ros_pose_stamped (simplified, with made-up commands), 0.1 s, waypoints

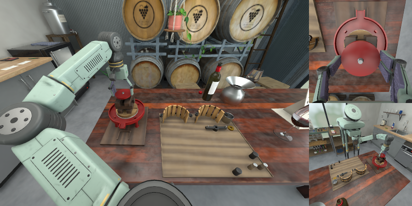R 717 175 230, 0 0 -100, 3 100 0, 87. Base. Head 0 40. Camera 241 0 554, 77 0 -64, 0 -100 0
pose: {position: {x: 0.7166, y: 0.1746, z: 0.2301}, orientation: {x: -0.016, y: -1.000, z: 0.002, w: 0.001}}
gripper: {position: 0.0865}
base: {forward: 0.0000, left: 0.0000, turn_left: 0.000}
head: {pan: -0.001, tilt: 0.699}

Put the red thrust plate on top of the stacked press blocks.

pose: {position: {x: 0.7169, y: 0.1737, z: 0.2248}, orientation: {x: -0.016, y: -1.000, z: 0.002, w: 0.000}}
gripper: {position: 0.0759}
base: {forward: 0.0000, left: 0.0003, turn_left: 0.001}
head: {pan: -0.009, tilt: 0.696}
